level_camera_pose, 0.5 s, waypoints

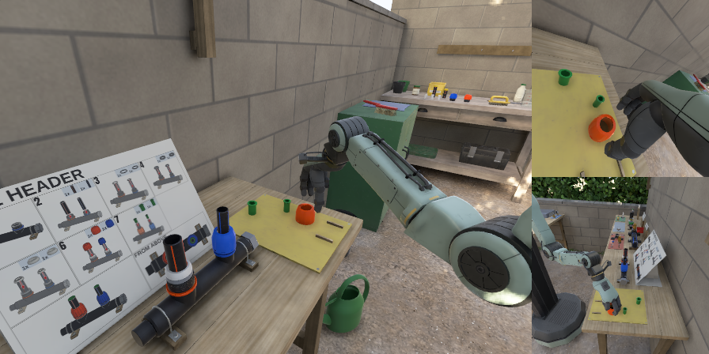R 146 402 703, 0 100 0, -17 0 99, 74, tips 19 10 149, 31 103 150, 8 103 150, -13 48 80. Base. Camera 475, 1 43 90, 100 -2 0
R536600426500600500483500599074t500500500i500500500m500500500r500500500 B500500500

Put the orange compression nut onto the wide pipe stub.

R532611425500600500483500599074
